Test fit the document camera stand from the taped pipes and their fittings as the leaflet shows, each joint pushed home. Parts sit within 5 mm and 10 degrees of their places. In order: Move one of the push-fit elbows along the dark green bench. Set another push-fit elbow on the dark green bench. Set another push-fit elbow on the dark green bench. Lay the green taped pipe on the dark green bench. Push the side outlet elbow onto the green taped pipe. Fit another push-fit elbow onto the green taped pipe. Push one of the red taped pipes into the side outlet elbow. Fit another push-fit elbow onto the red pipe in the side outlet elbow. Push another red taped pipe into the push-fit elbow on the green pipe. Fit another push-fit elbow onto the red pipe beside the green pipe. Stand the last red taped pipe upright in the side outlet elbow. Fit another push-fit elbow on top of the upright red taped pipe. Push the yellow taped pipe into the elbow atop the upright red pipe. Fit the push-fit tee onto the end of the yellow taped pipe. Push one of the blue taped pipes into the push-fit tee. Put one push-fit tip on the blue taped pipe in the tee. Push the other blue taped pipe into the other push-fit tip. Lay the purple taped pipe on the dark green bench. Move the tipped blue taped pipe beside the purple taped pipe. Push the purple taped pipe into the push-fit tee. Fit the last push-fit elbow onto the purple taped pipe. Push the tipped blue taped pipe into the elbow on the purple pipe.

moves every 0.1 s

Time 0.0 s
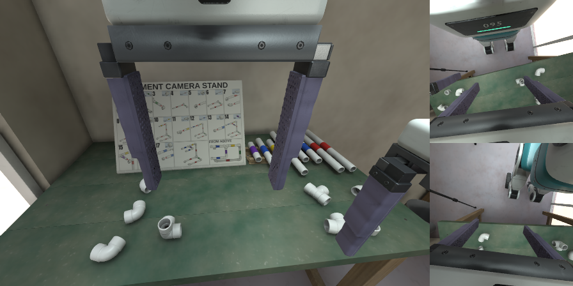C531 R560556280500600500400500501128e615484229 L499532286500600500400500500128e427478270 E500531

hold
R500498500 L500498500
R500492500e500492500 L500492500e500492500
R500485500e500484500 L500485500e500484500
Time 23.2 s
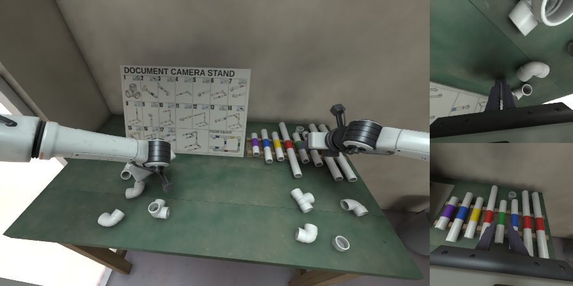C544 R589613367506577564600500491036e629537269 L437628349460582542428500430005e413529288 E490544

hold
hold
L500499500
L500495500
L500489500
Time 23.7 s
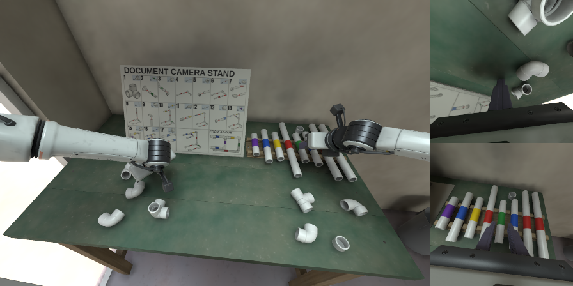C544 R589613367506577564600500491036e629537269 L437627349460582542428500430000e413528288 E490544

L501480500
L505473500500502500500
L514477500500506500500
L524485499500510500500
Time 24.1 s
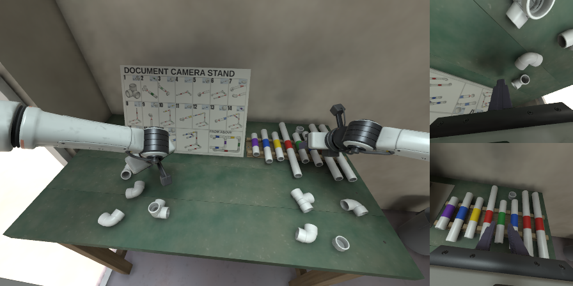C544 R589613367506577564600500491036e629537269 L440617349462582544425501434000e412522287 E490544

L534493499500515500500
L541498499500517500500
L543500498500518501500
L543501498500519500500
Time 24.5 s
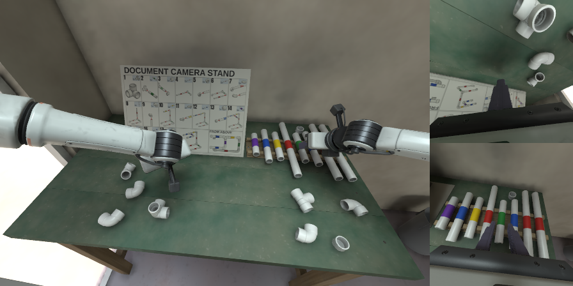C544 R589613367506577564600500491036e629537269 L457615348473581552411500454000e417521288 E490544

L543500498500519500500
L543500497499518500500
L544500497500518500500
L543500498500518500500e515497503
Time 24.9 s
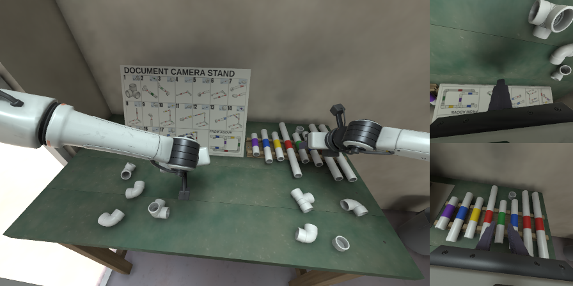C544 R589613367506577564600500491036e629537269 L477615347489581557402499481000e423521290 E490544

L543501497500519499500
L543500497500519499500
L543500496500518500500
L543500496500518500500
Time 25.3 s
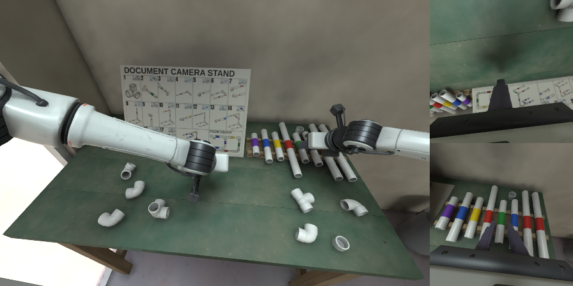C544 R589613367506577564600500491036e629537269 L496616346505582558400500509000e430521291 E490544

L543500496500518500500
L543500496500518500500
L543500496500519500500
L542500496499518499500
